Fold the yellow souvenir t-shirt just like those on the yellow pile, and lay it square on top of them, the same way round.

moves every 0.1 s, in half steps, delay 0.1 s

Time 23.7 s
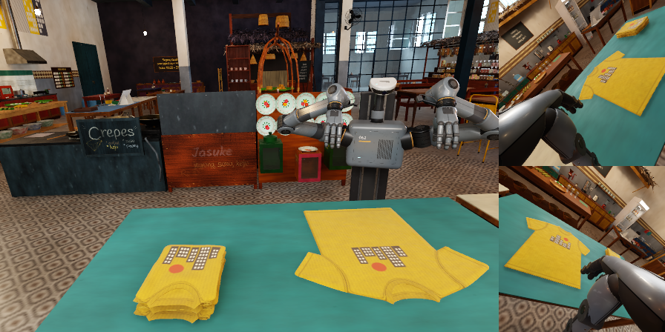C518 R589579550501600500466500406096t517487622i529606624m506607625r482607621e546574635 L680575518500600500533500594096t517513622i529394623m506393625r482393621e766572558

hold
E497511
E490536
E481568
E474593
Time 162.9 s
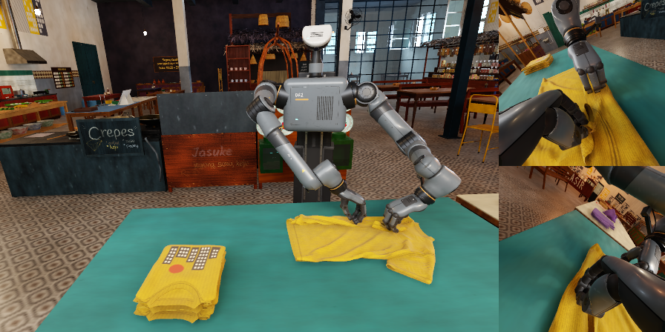C518 R590639491500600501600500493000t517545619i524555623m506557623r487556621e509540531 L622636472500596527600498508000t516456622i524443625m506443625r487451621e667583543

Rt500496502i500500501r500499500
R500502500t500495502i500501501
Rt500496502m500501501r500498500
Rt500496502i500502501
Rt500496502
Rr500499500
Rr500499500
hold
Rr500499500
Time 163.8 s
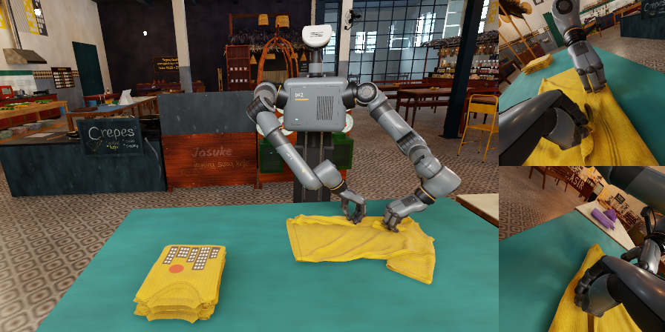C518 R590639491500600501600500492000t517541622i524555624m506557623r487553621e509540531 L622636472500596528600498508000t516456622i524443625m506443625r487451621e667583542

hold
Rt500496501
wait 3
Rm500501501
hold
Ri500503501r500501500 L499500496
Rt499496501r500503500 L498500492
R500502500t499491501i501507501m500506501r499509500 L499500490
Rt500493501i500505501m500504501r499506500 L499500490
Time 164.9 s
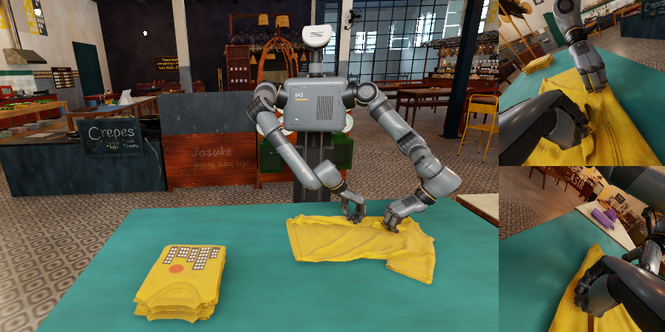C518 R590639491500600500600500492000t517540622i524556624m506557624r487554621e509540531 L622636471500596528600498508000t516456622i524443625m506443625r487451621e667582542

R500500500t500490501i501509501m500507501r499508500 L499500490
Ri501506501m500504501r500503500 L499500490
R500500500498500500500t500489501i501509501m500508501r499506500 L499500490t505475487i498520491m500511495r500499500
R500498500t500494501i500505501m500505501r500501500 L499500490t503487495i499512495m500507497r500497500
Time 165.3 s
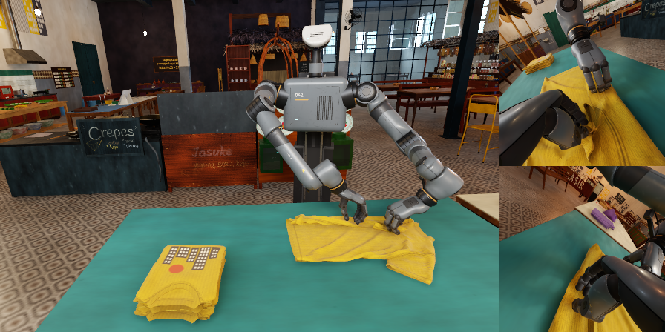C518 R590639491500600500600500492015t517531623i525563625m506562624r486562621e509540531 L621636469500596528600498508000t516456622i524443625m506443625r487451621e666582540

R500494500t500490500i501509500m500510500r500505500 L500500492t501506501i500499499m500497499r499489500
R500492500 L500500492t501517502i501490500m500490500r499485501
R500492500t500497500i500503500m500503500 L500500494t501523501i501485499m500485499r498483500
Rt500503500i500498500m500498500 Lt500518501i501487500m500488500r499490500
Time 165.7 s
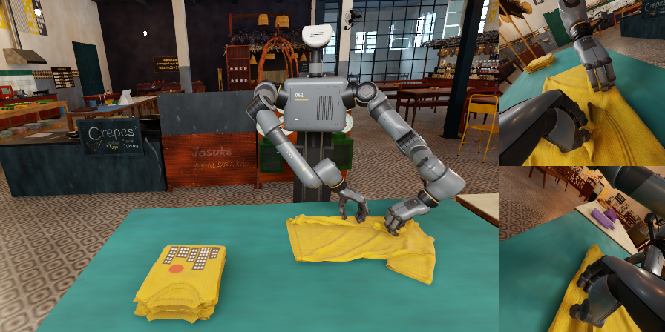C518 R590638491500600500600500493034t517521624i526572625m506572625r486567621e508539531 L622636467500596528600498508012t517466623i525438625m506437625r486438621e664581538

Rt500512498i500494499m500497499r500498500 Lt500507500i501495500m500495500r499494500
Rt502523494i499488497m500494498r500497500 Lt499500500m500500501r500498500
Rt499500500i500499500m500500501r500501500 Lt500498500m500501500
Rt499493502m500500501r500500501 Lm500501500
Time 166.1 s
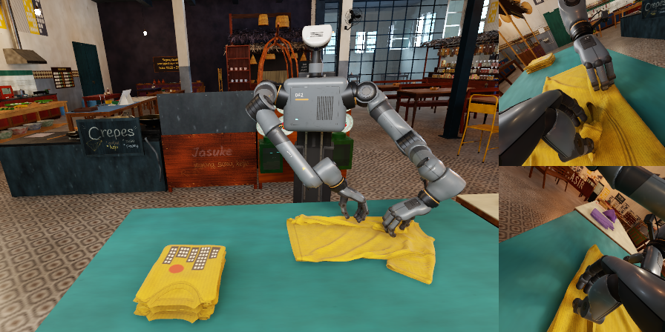C518 R590637491500600500600500492012t518537621i525563623m506567623r486566621e508538531 L622636467500596528600498508031t517477623i526430624m506429625r485430621e664581538

Rt499489503r500502500
R498494500 L499498496
R494484501 L499496490498500500500
R487472499r500501500 L498492484
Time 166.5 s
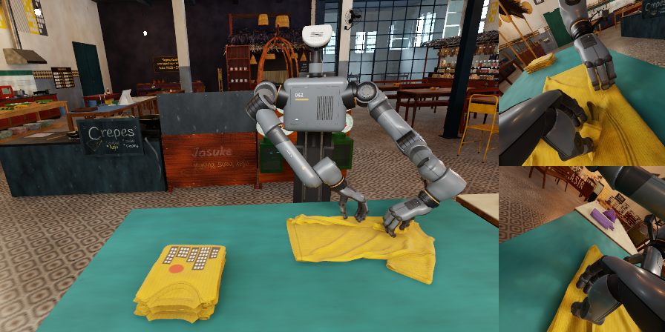C518 R590636491500600500600500492025t517526624i525568625m506568625r486568621e508538531 L622635466500596528600498509029t517476623i526430624m506430625r485430621e664581537

R479460499 L498488476496502499500
R471460501502502500500 L497486474494502500500
R465470501 L496484478494500500500
R459480500t500499500i500501500r500501500 L496482485494498500500
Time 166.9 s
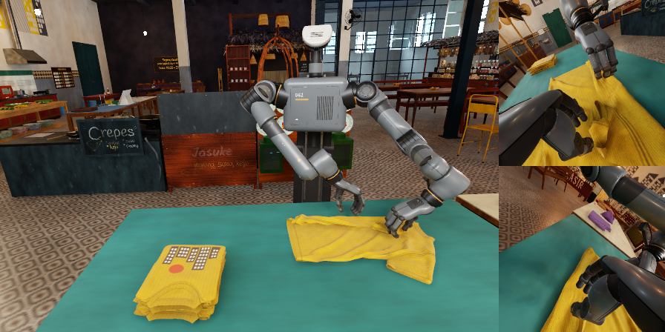C518 R585629491500600500600500491026t517526624i525568625m506568625r486568621e503531532 L621633461500597524600498508029t517476623i526430624m506430625r485430621e662579534

R457484501500502500500 L497480488492496500500
R453488502500504500500m500501500 L498480490492496500500
R449492503500504500500 L496480493494496500500
R443494504500504500500t500499500i500501500r500501500 L494480493494496500500
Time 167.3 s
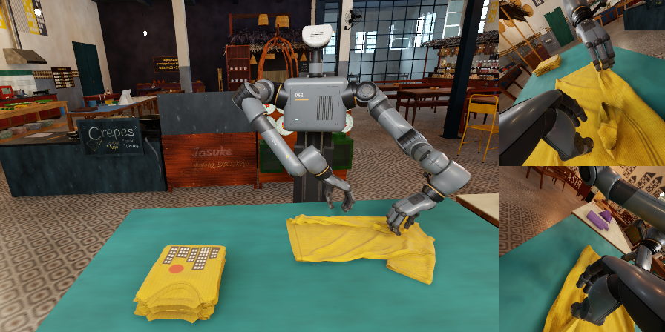C518 R575625491500600500599500489027t517525624i526569625m506569625r485569621e495527534 L620629458499598519599499510029t517476623i526430624m506430625r485430621e663579534

R439494505500504500500i500501500r500501500 L492480494492498500500
R435494504500504500500t500498500m500501500 L493480496492498500500
R433496505502504501500t500499500 L494478500493496498500
R433498505502504501500t500499500i500501500m500501500r500501500 L494478500493496498500
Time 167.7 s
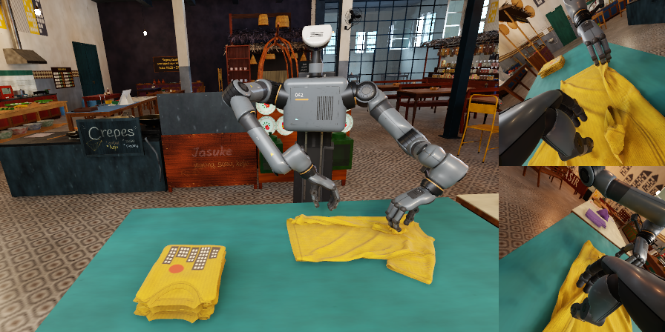C518 R561624492501600500599499486029t517524624i526570625m506570625r485570621e485525539 L619625457499599513599499513029t517476623i526430624m506430625r485430621e664579535

R437498504500504500500 L494480500494498500500
R450500505 L494486501496498501500
R462500504 L497490503496498501500
R478500502 L498494500
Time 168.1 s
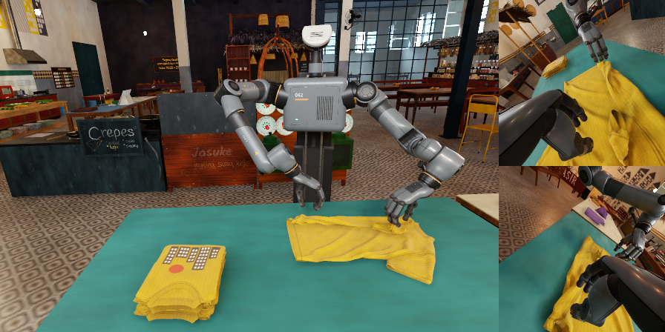C518 R549624493501600500599499484030t517524624i526571625m506570625r485571621e477524544 L617621457500600509599499515029t517476623i526430624m506430625r485430621e666579537

L500498500
R500500500
hold
R500500500500502500500 Lm500501500
